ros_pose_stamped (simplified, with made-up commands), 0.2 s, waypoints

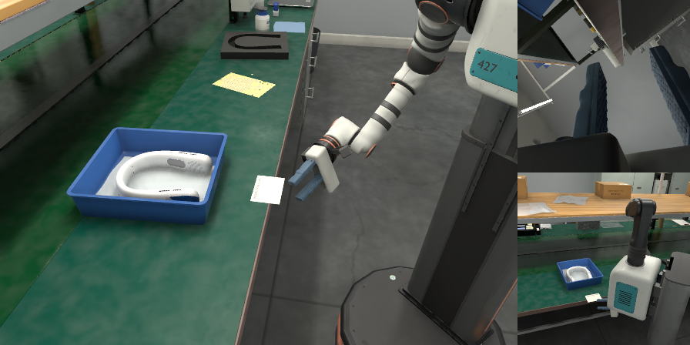R 304 -294 20, 95 22 -24, -29 25 -92, 40. Camera 810 281 640, -45 -65 -61, -82 57 0
pose: {position: {x: 0.3036, y: -0.2942, z: 0.0196}, orientation: {x: -0.532, y: 0.581, z: -0.303, w: 0.536}}
gripper: {position: 0.0405}

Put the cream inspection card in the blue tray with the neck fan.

pose: {position: {x: 0.2965, y: -0.3021, z: 0.0191}, orientation: {x: -0.532, y: 0.551, z: -0.323, w: 0.555}}
